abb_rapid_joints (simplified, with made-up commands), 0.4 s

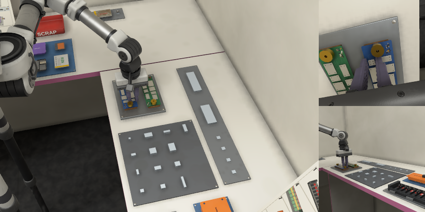R joints -75 103 108 128 91 68 43, 598 95 31, 0 0 -100, -100 8 0, 15. Torso joints 664. Base. Camera 389 -861 1018, 21 65 -73, 95 -31 0
MoveAbsJ [-75.3,103.1,108.0,128.5,90.7,68.0,43.4], v10, fine, tool0;
g_MoveTo 15.2;
Set_torso [663.6];
Set_base [0.0,0.0,0.0];

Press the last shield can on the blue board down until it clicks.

MoveAbsJ [-75.8,102.8,106.9,128.6,90.3,68.8,43.8], v20, fine, tool0;
